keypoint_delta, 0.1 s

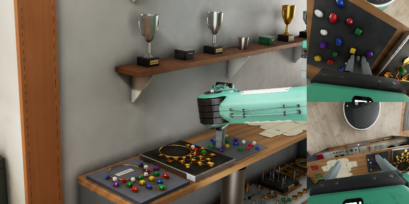R 588 359 1702, 0 100 0, -71 0 -71, 110. L 272 654 1730, 0 100 0, -50 0 -87, 22. Camera 671, 1 27 96, 100 -2 0

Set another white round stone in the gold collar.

R500500500500500500500500500 L500500499511500520489500482
